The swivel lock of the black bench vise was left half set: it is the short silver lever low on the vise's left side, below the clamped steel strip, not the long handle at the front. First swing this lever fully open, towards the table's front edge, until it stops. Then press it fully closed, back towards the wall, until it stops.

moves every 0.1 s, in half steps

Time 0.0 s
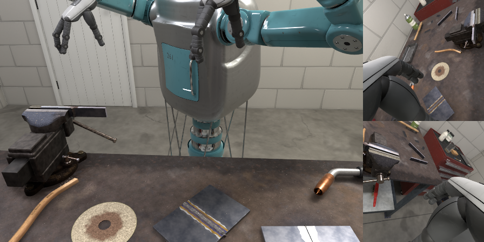C528 R424544453500600500423500436096t515488623i521606624m504606625e401508528 L515528378500600500576500565096t515512623i521394624m504394625e590525403

hold
Lt507496501i500497499m500499500
Lt537473501i501491496m500491499
Lt558443487i503475486m500478495
Lt550418467i505470479m500461483
Lt510412453i504472478m500465479
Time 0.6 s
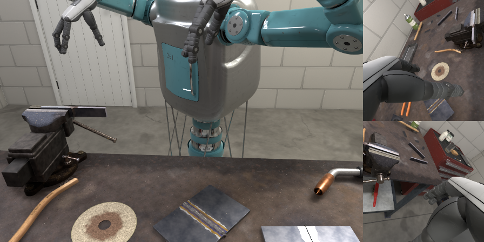C528 R424544453500600500423500436096t515488623i521606624m504606625e401508528 L515528378500600500576500565075t574461612i524373613m504370620e590525403

Lt486438464
Lt480468481i501495495m500491491
Lt487490495i501499499m500499499
L500500500t492502505i501510509m500523516
Lt491511513i503515513m501580519
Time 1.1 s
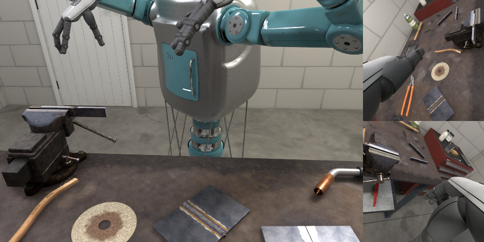C528 R424544453500600500423500436096t515488623i521606624m504606625e401508528 L515528378500600500576500565027t558399578i527361602m504354608e590525403

Lt485517516i502527518m501606479
Lt479517512i502519512m501581444
Lt482510506i500514507m501534448
Lt490507502i500507503
Lt497503499m500500493
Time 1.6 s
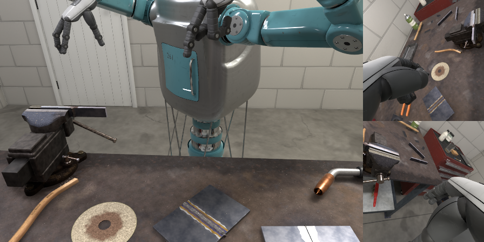C528 R424544453500600500424500436096t515488623i521606624m504606625e401508528 L515528378500600500576500565000t534419594i529388621m506461569e590525403

Lt500503501m500499495
L501502498t500502501m500499496
L499506489501502503500t500502501
L497516476504506508500t499501500
L494532460507510511500
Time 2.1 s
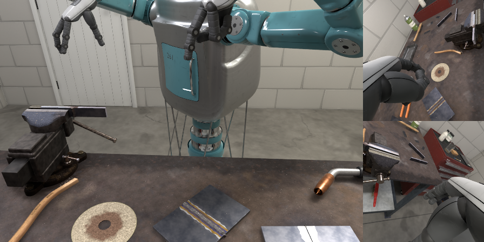C528 R424544453500600500424500436096t515488623i521606624m504606625e401508528 L515530376497600501578501563000t533422595i529390621m506460564e589528402

Re500500500 L488546448508514513500e482566484
L473562441508518515500e469578479
L452574440505524516500e453588476
L429588445504530514500e433588474
L403592456500536513500e413580471
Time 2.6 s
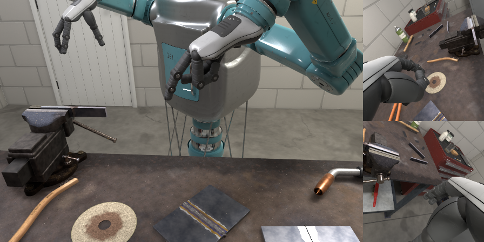C528 R424544453500600500423500436096t515488623i521606624m504606625e401508528 L505547362485598510588508547000t532422595i529390621m506460564e579548396

L380588474496540511500e401572476
L366580492491542510500
L360568509485542506500
L365554521482540505500
L379540528482536503500e411512496
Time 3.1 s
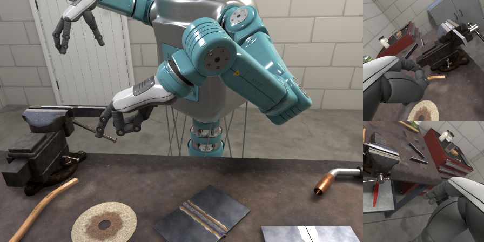C528 R424544453500600500424500436096t515488623i521606624m504606625e401508528 L471567360483598508598516510000t532422595i529390621m506460564e551562391

L403526527485530501500e429502500
L432514522487520502500e449500500
L462508515491512501500
hold
hold
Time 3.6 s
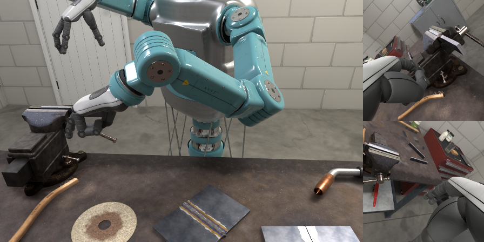C528 R424544453500600500424500436096t515488623i521606624m504606625e401508528 L454571365483599501598517492000t532422595i529390621m506460564e539562391

hold
L500500500
L497506501
L492524504
L489544507
